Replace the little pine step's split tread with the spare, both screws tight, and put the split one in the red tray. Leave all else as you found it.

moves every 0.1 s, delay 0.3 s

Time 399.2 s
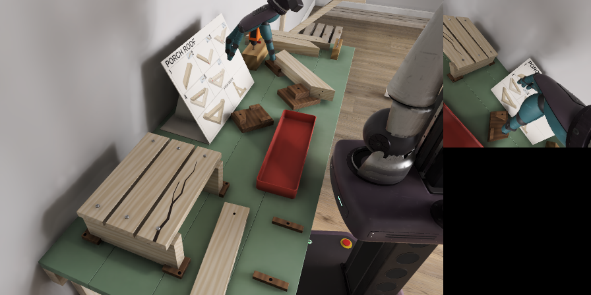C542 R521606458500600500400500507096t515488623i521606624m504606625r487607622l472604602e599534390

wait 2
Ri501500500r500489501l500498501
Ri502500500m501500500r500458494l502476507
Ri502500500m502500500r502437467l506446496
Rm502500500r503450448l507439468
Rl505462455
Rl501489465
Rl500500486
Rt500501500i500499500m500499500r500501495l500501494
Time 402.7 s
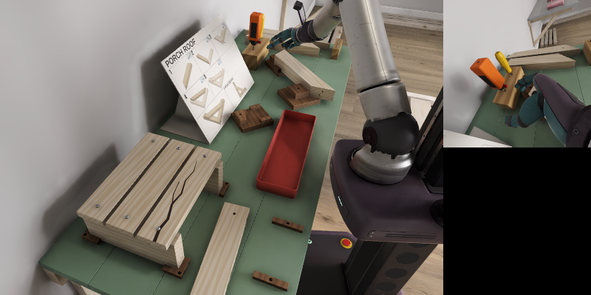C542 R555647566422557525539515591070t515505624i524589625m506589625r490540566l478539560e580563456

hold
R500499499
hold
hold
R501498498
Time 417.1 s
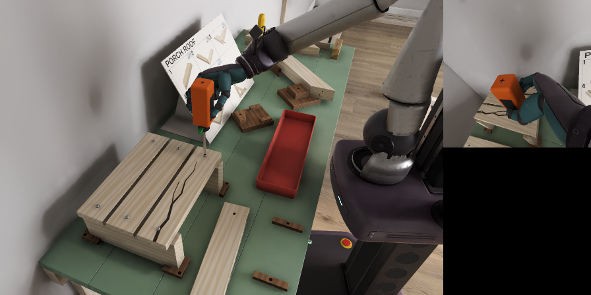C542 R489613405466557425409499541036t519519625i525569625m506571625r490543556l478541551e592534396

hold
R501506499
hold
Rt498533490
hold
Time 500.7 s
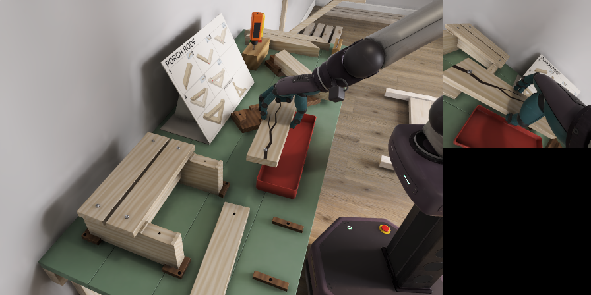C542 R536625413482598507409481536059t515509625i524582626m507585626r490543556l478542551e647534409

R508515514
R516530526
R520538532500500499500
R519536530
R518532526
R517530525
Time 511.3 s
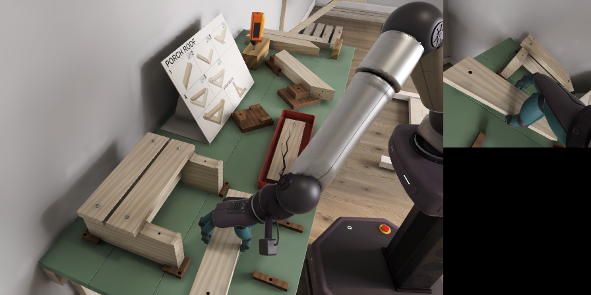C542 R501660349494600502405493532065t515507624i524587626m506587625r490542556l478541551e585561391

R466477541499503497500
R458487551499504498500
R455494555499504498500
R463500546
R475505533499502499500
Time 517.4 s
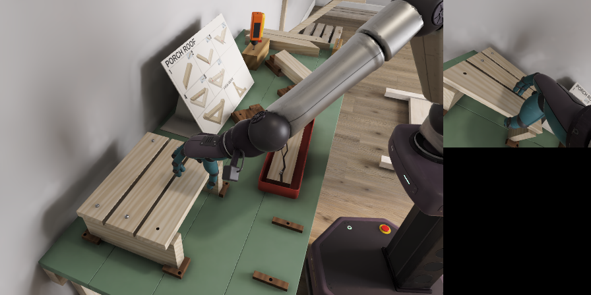C542 R485640380478597510411476538059t515500624i524575626m506574626r490540566l479539560e591553401

R565507539497500493500t500513500i500497501m500496501l500499500
R563511537497500493500t500513500i500496500m500497501r500500501l500500501
R560518535497501493500t500513500m500498500l500501500
R557525533498501493500t500512500
R554533532498501493500t500506498i500495499m500495498r500500499l500500499
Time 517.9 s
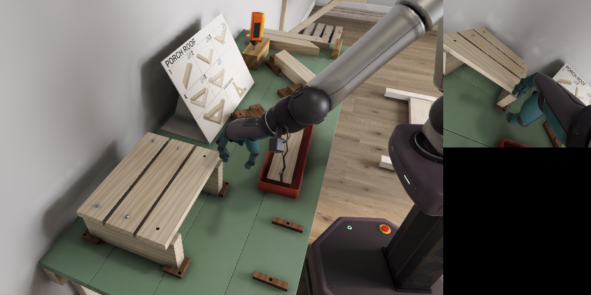C542 R511641394486599506409485539039t515513624i524567625m506566625r490541566l479538560e610541409

R550540530498500493500t500504500i500499500m501500500r500499500
R543544526498500494500t500505499i500499500m500498500r500500499
R534545520498500495500t501512498i499497499m500496499r500500497l501501498e485505497
R522535513t500501500i500500501m499500500r499500500l501500500
R512522506499500498500t499496501i500502501m500503501r500500501
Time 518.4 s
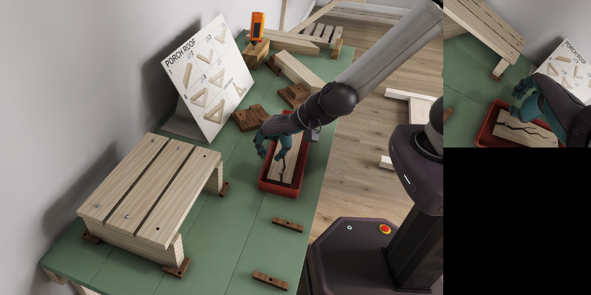C542 R534652407495600502409495540019t515528624i524562625m506562624r490540566l478539559e622537411

R505510502r500500502
Rl500500501
R501501501
hold
hold
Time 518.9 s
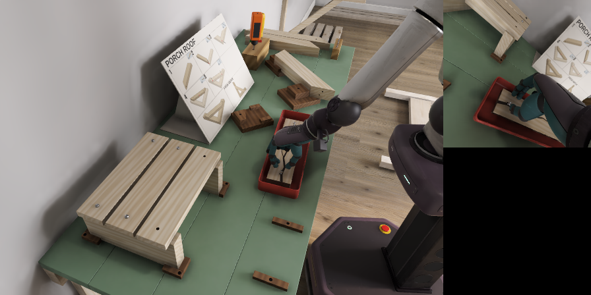C542 R543665412500600500408500540019t515530624i523564626m506564625r490540566l479539559e617539411

R502508501
R502516501
R502519501
R502516501
R501510500
hold
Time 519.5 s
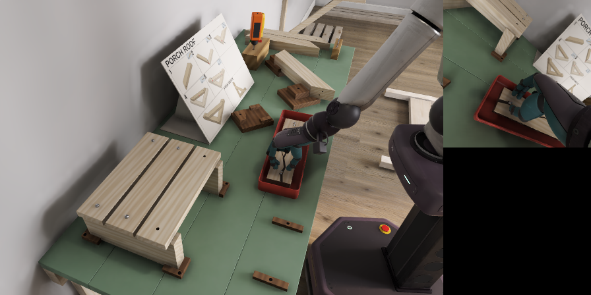C542 R544667412500600500408500540020t515529624i523564626m506564625r490540566l479539560e614540411

R501501500
Rt500505500i500495500m500495500
hold
Rt500505500i500494500m500494500
Rt500504500i500494500m500494500
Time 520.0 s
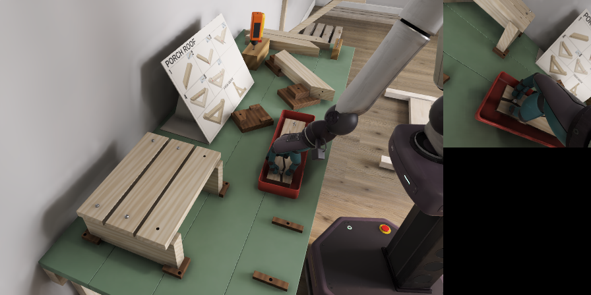C542 R544672412500600500409500540020t515529624i523564625m506564625r490540566l479539560e609542412

Rt500504500i500494500m500494500
Rt500504500i500493499m500494499
Rt500504500i500493499m500495499
Rt500501499i500498499m500499499
Rt501503499i499498499m500499500r500500498l500500499
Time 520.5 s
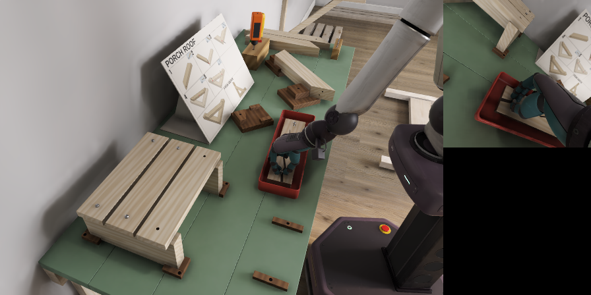C542 R544672412500600500409500540005t515536624i524557626m506555626r490540566l479539560e610541412

Rr500500497l500500498
Rt501505499i499497499l500500497
Rr500501498
hold
hold
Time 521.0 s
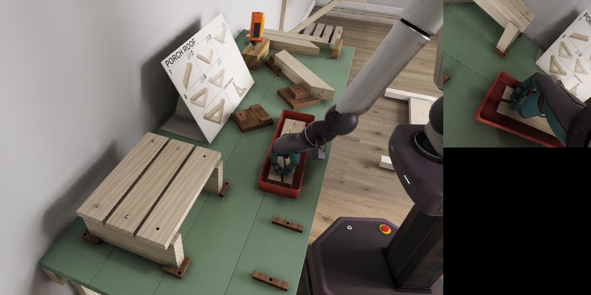C542 R544672412500600500408500540002t515537624i524554626m507552625r490540564l479539559e610542412

R501497501
R501492501
R501485500t500503499m500498499r500500499l500501499
R500479500499500500500
R495477497495501498500e521492502
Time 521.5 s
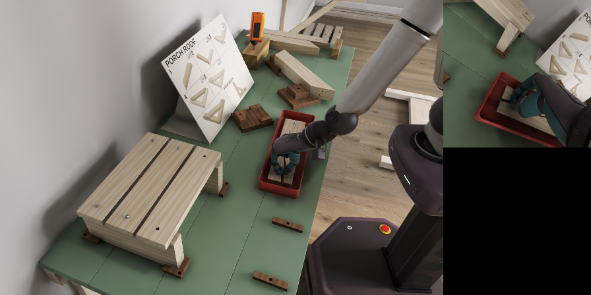C542 R544672412500600500408500540001t515537624i524554626m507553626r490541562l478539557e610541412

R489475494490502497500e518494513
R484478491486502496500e510497522
R481482489486501496500e501501527
R476485485486501497500
R471485480487502497500
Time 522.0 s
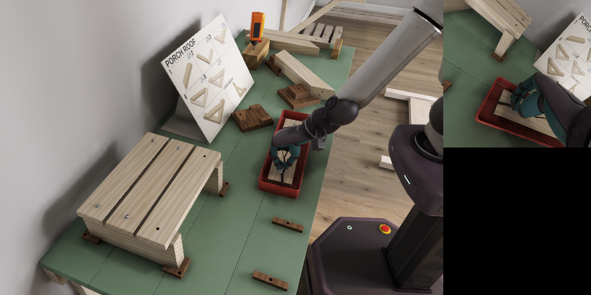C542 R543664411502600496409503541001t515537624i524554626m507552625r490541562l478540556e617539412

R463481474487502496500
R455476468486503496500
R446471462486503496500
R438466456485504496500
R437465454486503496500
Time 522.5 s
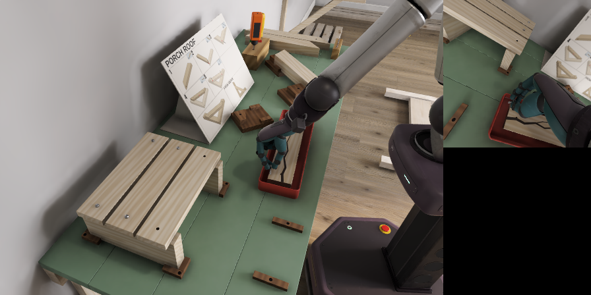C542 R532657404506597477411516542001t515537624i524554626m507552625r490541562l478540556e615540423

R440467456487503496500
R440467456487503497500
R436466453487504497500e447543500
R434467452487504497500e444549492
R437471455488504497500
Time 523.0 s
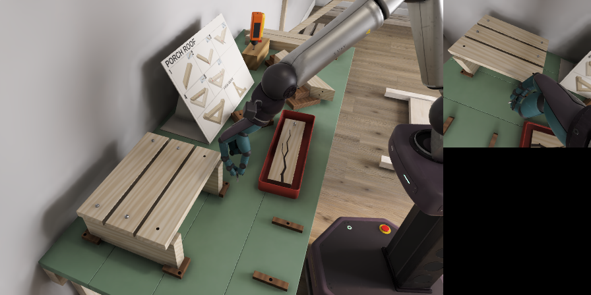C542 R507644386510590458414529541001t515537624i524554626m507552625r490541562l478540556e599550432

R444478461489504497500
R453484466490503498500
R462493473492503498500e467542473
R470502479494503499500e474538476
R476515484496502499500
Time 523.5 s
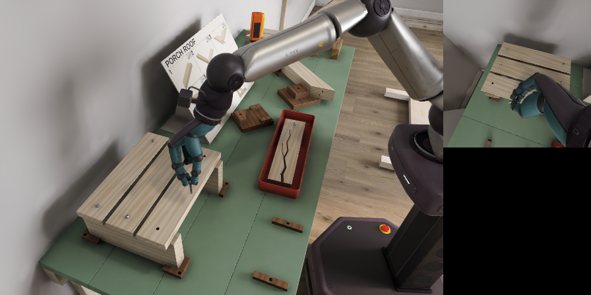C542 R480631367512581443418540540001t515537624i524554626m507552625r490541562l478540556e578569428

R479529485496502500500
R485532489t501504499i500498500l501500500
R491525494
R497513498
R500505501
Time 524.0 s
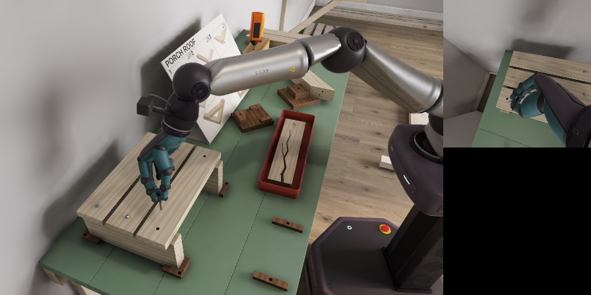C542 R467634358512575435420546538001t515537624i524554626m507552625r490541562l478540556e566584418

hold
hold
hold
R501500500
R502502499
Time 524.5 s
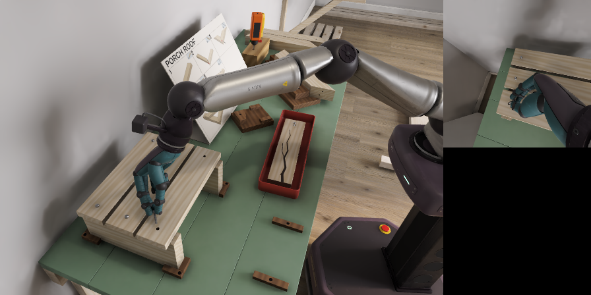C542 R464641356511574434420546538001t515537624i524554626m507552625r490541562l479540556e564589417

R503504498
R503506497
R503506497
R502505499
R501504501
R501503503
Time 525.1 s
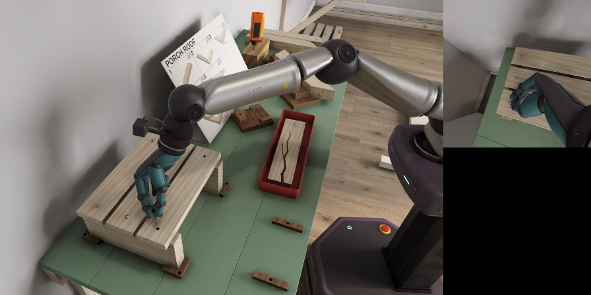C542 R464642355511575434420546538001t515537624i524554626m507552625r490541562l479540556e564589417

R501502504501500500500
R501500501507499501500
R501497497514498503500
R502495493519497504500
R502494492521496505500
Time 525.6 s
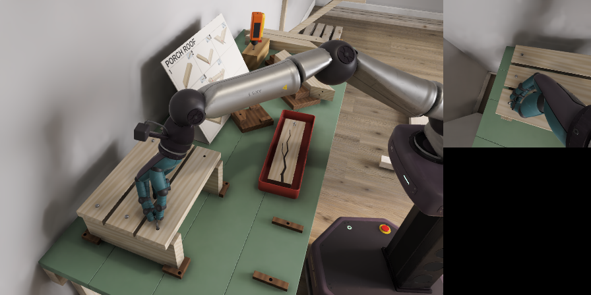C542 R464644355511575434420546539001t515537624i524554626m507552625r490541562l479540556e564590417

R503494492521496505500
R502495493521495506500t501504499i499497499
R503495492521493507500
R503496492520492507500
R503496492520491507500
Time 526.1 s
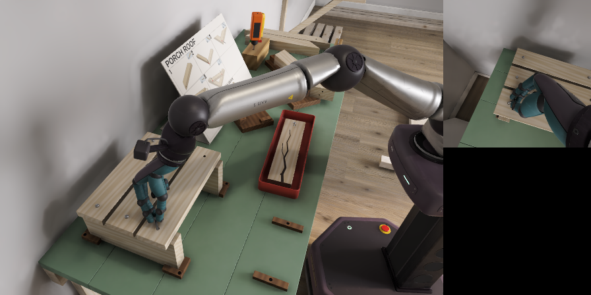C542 R465644354510589455416532545001t515537624i524554626m507552625r490541562l479540556e564588406

R503497493519491507500
R503499493518491507500
R503500494517491506500
R503502495512493504500
R502504497507496503500
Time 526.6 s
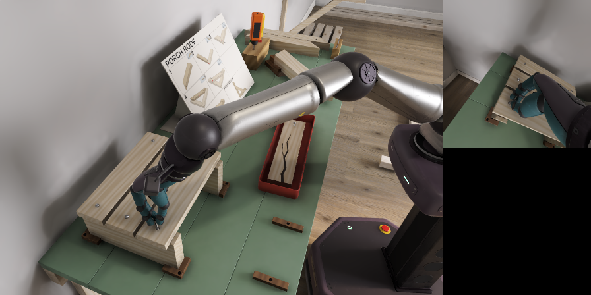C542 R465643351505598483410512541000t515538624i524554626m507552625r490541562l479540556e566586396

hold
hold
hold
R502499501500500500500
hold
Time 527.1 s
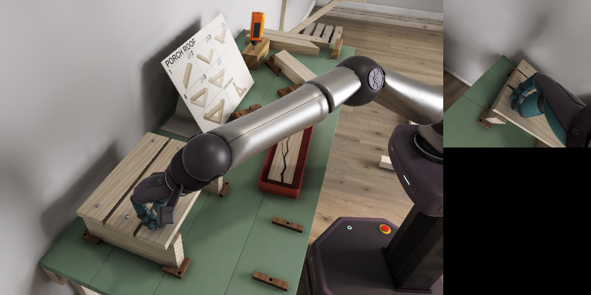C542 R465644350500600500406500534000t515538624i524554626m507552625r490541562l479540556e567586391

hold
R501502501
R501504501t501503499m499500500
R501504501t500501500i500499500m499500500
Rt500499500i500501500m500501500
Rt500496500i500503500m501503500
Rt500495500i500505500m501505500
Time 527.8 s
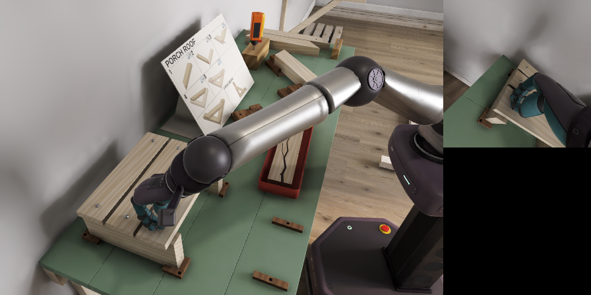C542 R465645350500600500406500534000t515538624i524554626m506552625r490541562l479540556e567586391

Rt500492500i499512500m500511500r500500502l500500502
Rt500495500i499507499m500509500
Rt500498500m500505500
Rt500501500i500499499m500501500r500500502l500500502
hold
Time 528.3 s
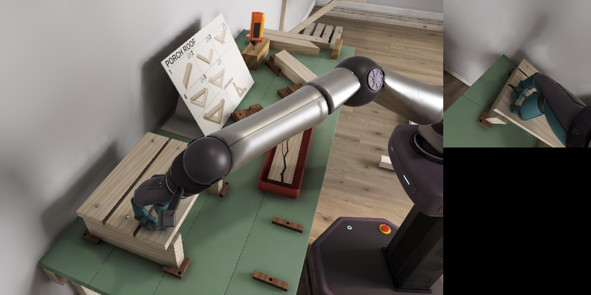C542 R465646350500600500406500534016t515531624i524563626m507560625r490541563l479540557e567586391

R502498502t500499500i500501500m500501500
R504490504r500499501l500499501
R508482509500501500500
R518476523500503500500e513467519
R530476537500505500500
R539477549500507500500
R543479553500507500500
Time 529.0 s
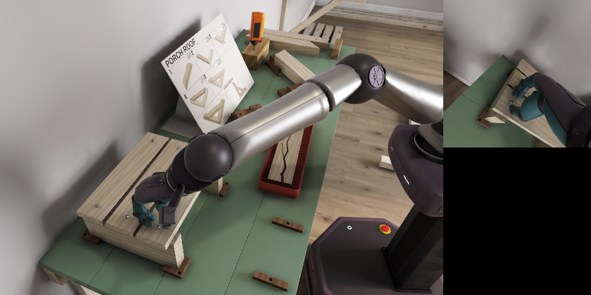C542 R466643351500600500406500535020t515529624i523564625m507564625r490540566l478539560e568584393

R542481552500507500500
R541484550500507499500
R540489549500507499500
R540493550500507499500
R541498551500507499500e539470519
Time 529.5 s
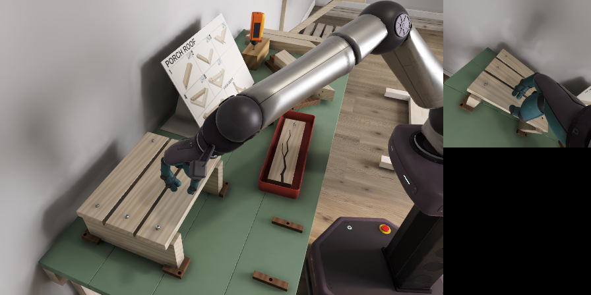C542 R480634368499600500409499542020t515529624i523565625m507564625r490540566l478539560e580563407

R543502553500508499500e540472516
R545507555501508500500
R546511556500508500500
R547516558500508500500
R547520559500509499500
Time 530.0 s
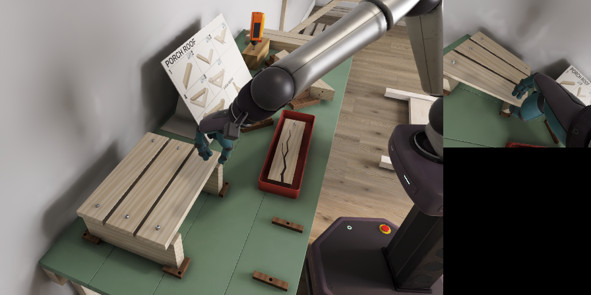C542 R497632388500600500414500551020t515529624i523565625m507564625r490540566l478539560e596549417

R548523560500509499500
R547524559500508499500
R547523558500508500500
R546522556500508500500
R545521554500508500500
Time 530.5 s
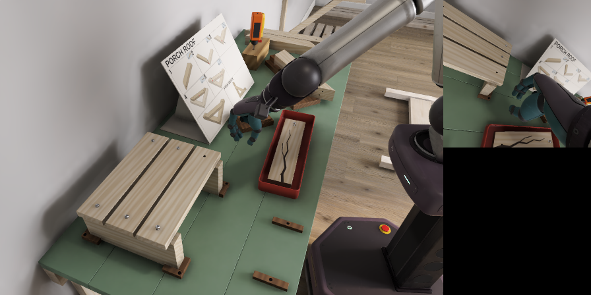C542 R517639411500600500421500561020t515529624i523565625m507564625r490540566l478539560e612541421

R544520552500508499500
R542519551500507499500
R541518550501507500500
R540517550501507500500
R541516549500507500500
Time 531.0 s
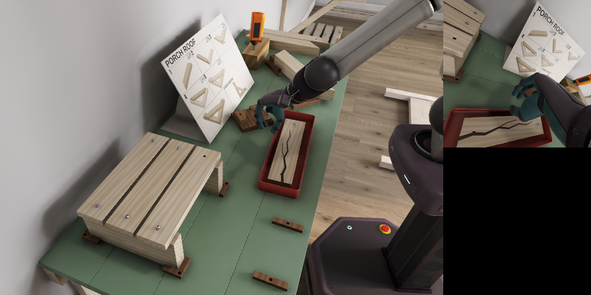C542 R536648434500600500428500570020t515529624i523565625m507564625r490540566l478539560e624537421

R542516551500507500500
R542517551500507500500
R537522545500507500500
R530525536500506500500
R520522522
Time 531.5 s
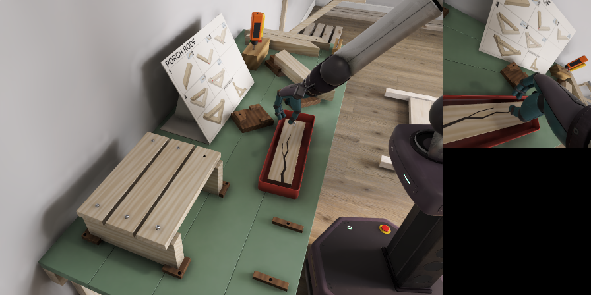C542 R553656454500600500436500577020t515529624i523565625m507564625r490540566l478539560e628536422

R510515511
R504508504
hold
hold
hold
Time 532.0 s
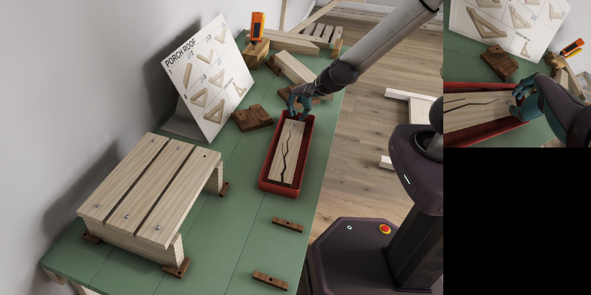C542 R564664468500600500441500581020t515529624i523565625m507564625r490540566l478539560e625538427

hold
hold
hold
R500499499
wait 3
R500504500
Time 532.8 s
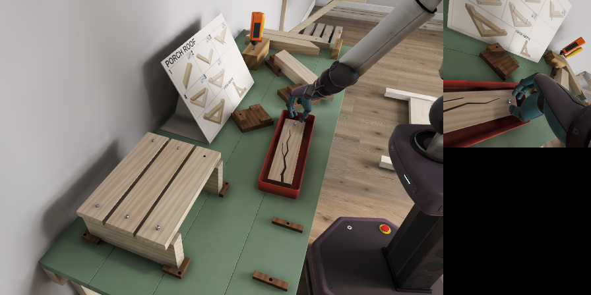C542 R565665468500600500441500581020t515529624i523565625m507564625r490540566l478539560e625538428

R499509500
R498512500
R498513500
R498513500
R500512500
R500508501
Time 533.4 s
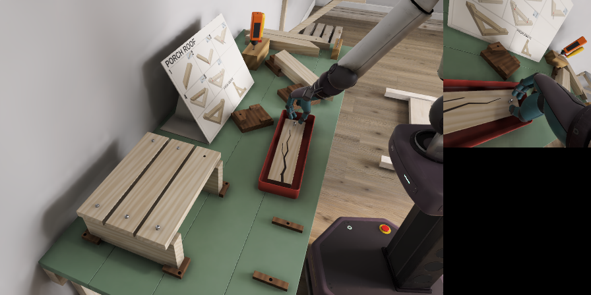C542 R564668468500600500441500581020t515529624i523565625m507564625r490540566l478539560e623539430

R501504500
hold
Rt500505500i500495500m500495500
Rt500505500
Rt500505500i500495500m500495500
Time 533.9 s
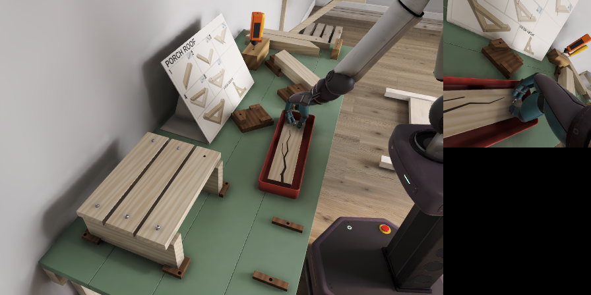C542 R564672468500600500441500581021t515529624i523565625m507564625r490540566l478539560e619541434

Rt500506500i500495500m500495500
Rt500506500i500495500m500495500
Rt500507500i500495500m500495500
Rt500508499i500494500m500495500
Rt500508499i500495500m500496500
